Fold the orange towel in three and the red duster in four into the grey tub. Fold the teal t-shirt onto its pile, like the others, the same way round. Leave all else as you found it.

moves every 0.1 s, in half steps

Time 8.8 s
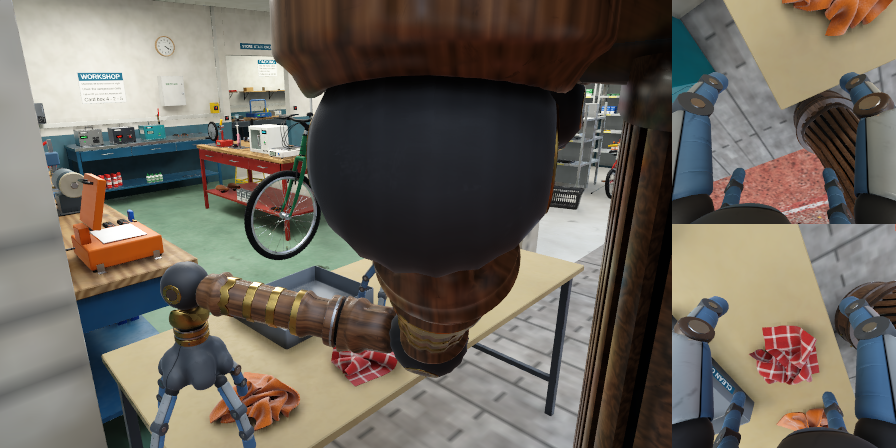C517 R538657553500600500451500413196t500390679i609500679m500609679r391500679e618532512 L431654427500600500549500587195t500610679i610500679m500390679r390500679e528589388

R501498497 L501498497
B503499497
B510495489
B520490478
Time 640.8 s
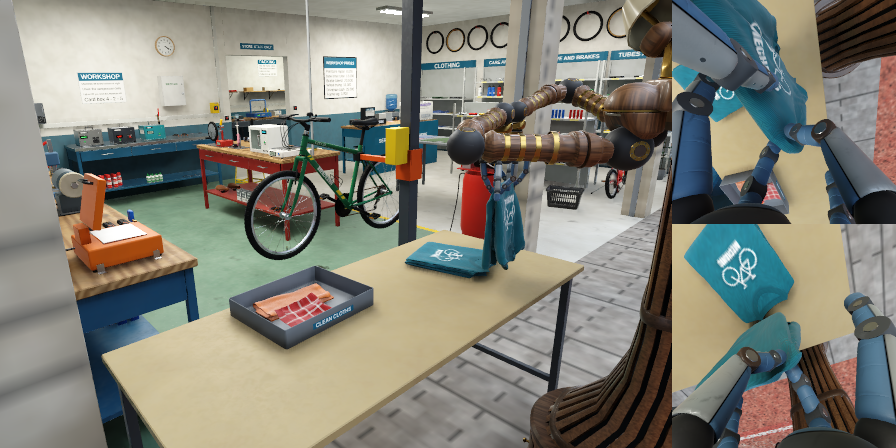C517 R676603708500600500591500458003t500492678i615500677m499514677r385500677e759515769 L649602669500600500595500469003t500513678i615500677m502490680r385500677e594548582

hold
hold
hold
hold
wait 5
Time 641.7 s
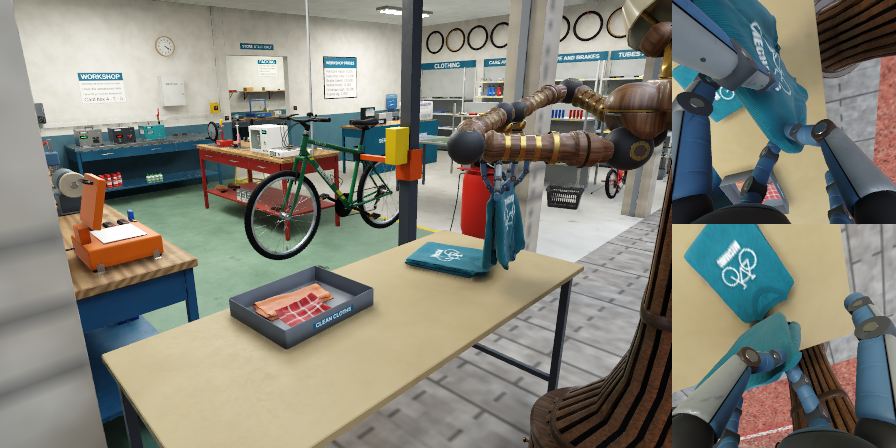C517 R677603708500600500591500458003t500492678i615500677m499514677r385500677e759515769 L649602669500600500595500469003t500513678i615500677m502490680r385500677e594548582

Re499508498 Le501506502
R501496497 L501496497
Re501514497 Le502510504
Re504518498 L502496499e502514504
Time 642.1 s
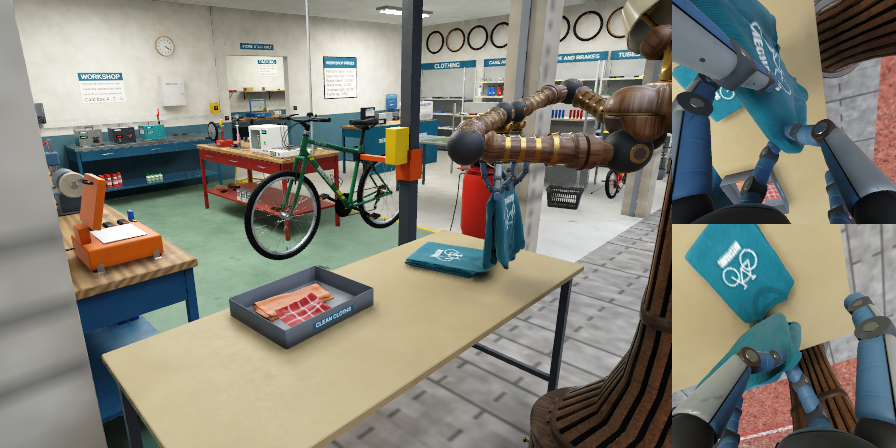C517 R676603708500600500591500458003t500492678i615500677m499514677r385500677e760516768 L649602669500600500595500469003t500513678i615500677m502490680r385500677e594549582

Re503522496 Le502516504
R502496499e503520496 Le502514504
Re505524496 Le502518504
Re504526494 Le503520505
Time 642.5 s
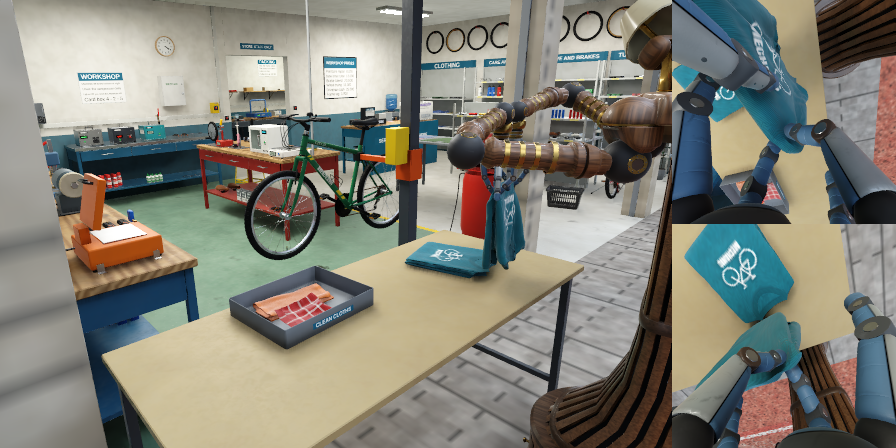C517 R677603708500600500591500458003t500492678i615500677m499514677r385500677e761520767 L649602669500600500595500469003t500513678i615500677m502490680r385500677e594552583

Re504526494 Le503520505
Re502526495 Le503520505
Re502526495 Le503518505
Re502526495 Le504518505
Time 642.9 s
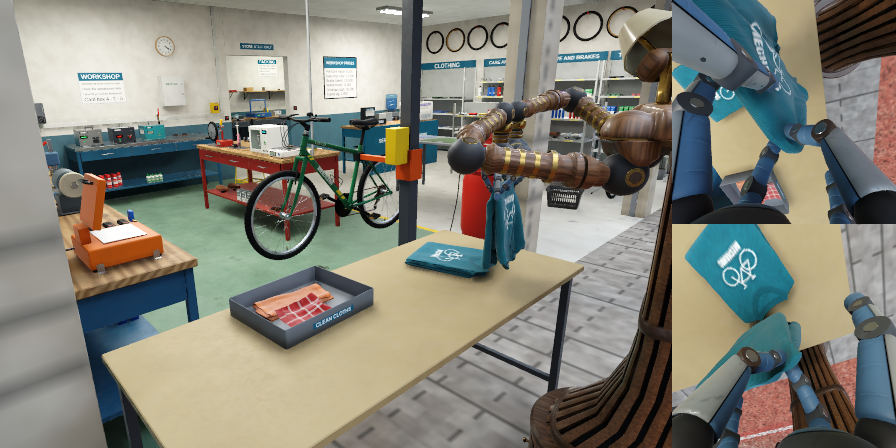C517 R677603708500600500591500458003t500492678i615500677m499514677r385500677e763525766 L649602669500600500595500469003t500513678i615500677m502490680r385500677e595556584

Re502526495 Le504518505
Re500524496 Le503518505
R501500497e498520496 L501500497e502516504
R502500499e498516496 Le502512504
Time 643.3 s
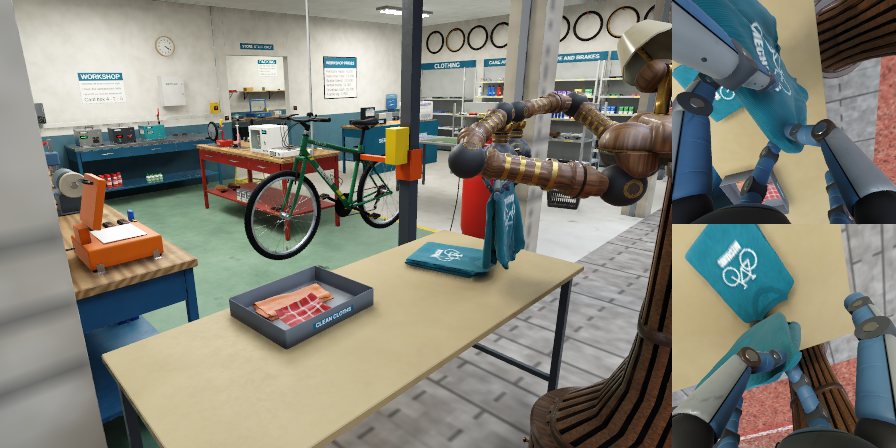C517 R677603708500600500591500458003t500492678i615500677m499514677r385500677e764530765 L649602669500600500595500469003t500513678i615500677m502490680r385500677e596559584

Re497514499 Le502510504
Re497512499 Le502508504
R501500497
hold
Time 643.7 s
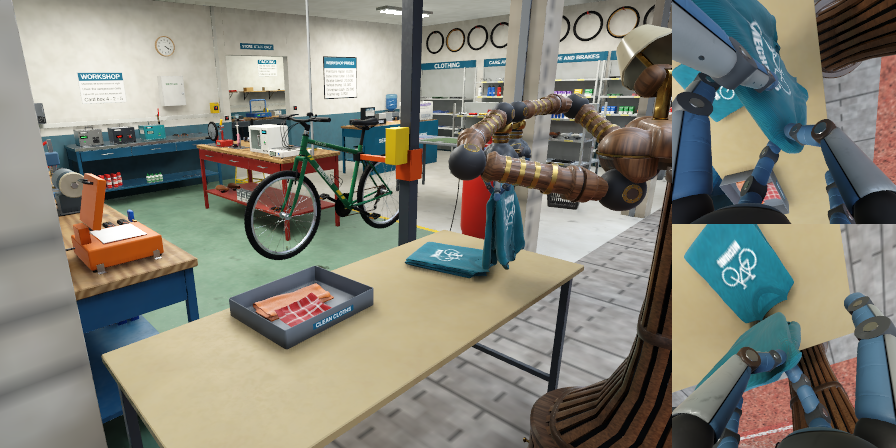C517 R677603708500600500591500458003t500492678i615500677m499514677r385500677e764531764 L649602669500600500595500469003t500513678i615500677m502490680r385500677e596560584

hold
hold
hold
hold
R509498509e504518509 L511500508e504478505
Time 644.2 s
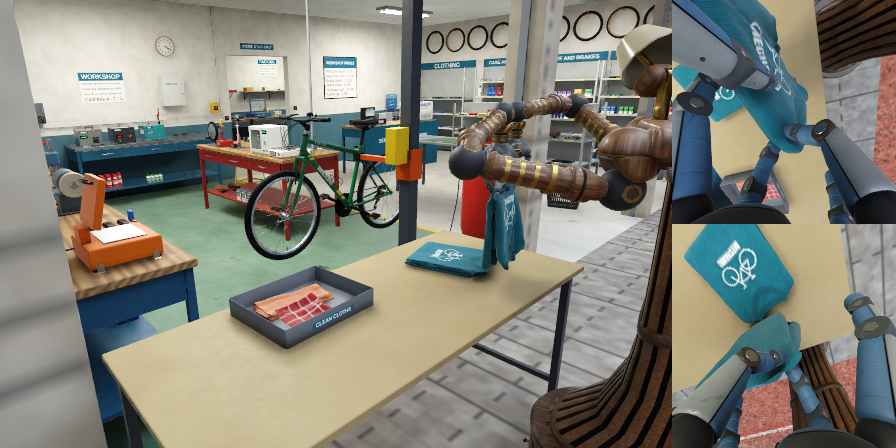C517 R677603708500600500591500458003t500492678i615500677m499514677r385500677e764531764 L649602669500600500595500469003t500513678i615500677m502490680r385500677e596560584

R516500519e513534518 L520500517500498500500e512456510
R522502531500498500500e519546524 L527500527500496500500e511464523
R523502538e524540522 L529500532500494500500
R519502538e527524514 L526502534
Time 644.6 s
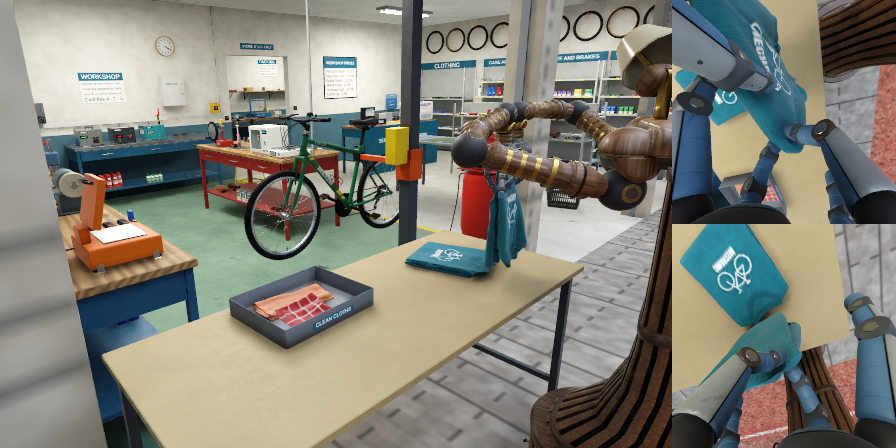C517 R681603716500600500591500459003t500492678i615500677m499514677r385500677e769539768 L654603676500600499596500472003t500513678i615500677m502490680r385500677e599552589

R517504534500498500500e527516509 L519504531502496499500
R512504530 L515506526503494501500
R507504528502498499500 L512506525501494502500
R502506526 L507506523500496500500
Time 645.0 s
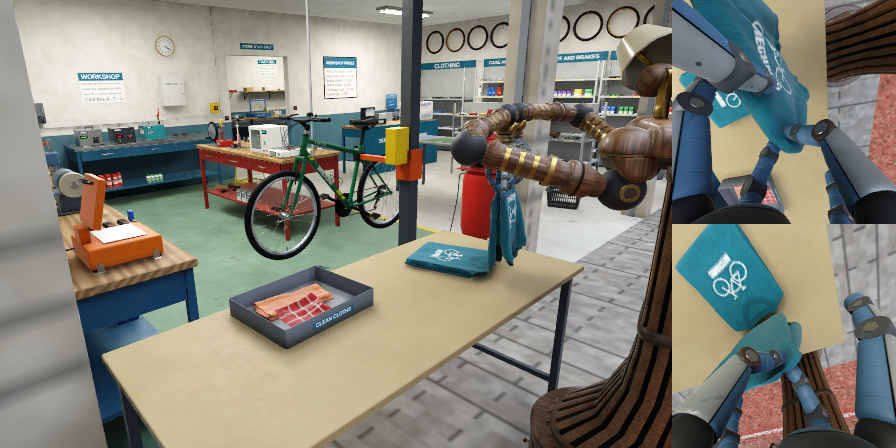C517 R683605723500600500592500460003t500492678i615500677m499514677r385500677e775542770 L657604682500600499597500476003t500513678i615500677m502490680r385500677e600551597

R498508523 L502506521502496499500
R494508521501498502500 L497508517502496499500
R488506517 L493508512502496499500
R485508514e489506501 L486510512
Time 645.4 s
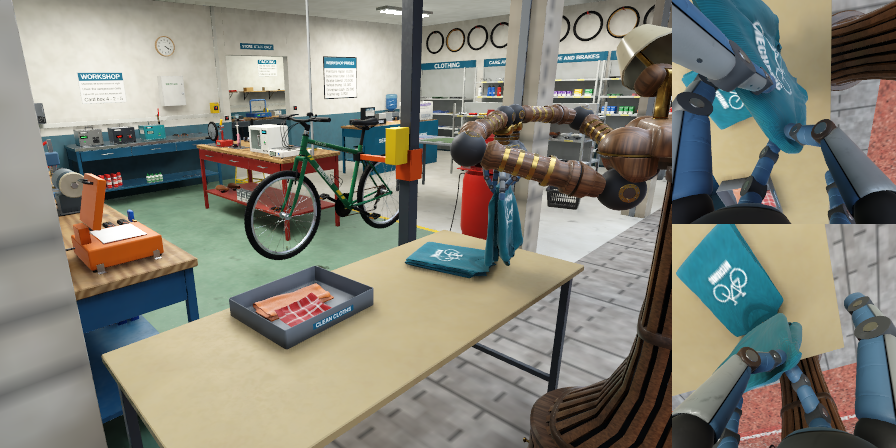C517 R681607728499600500592500461003t500492678i615500677m499514677r385500677e776545771 L656606687500600500598500479003t500513678i615500677m502490680r385500677e601553600

R479512512 L481514511501498502500
R477514511502502499500 L477516511
R474516511 L475516512
R474516511 L472516511
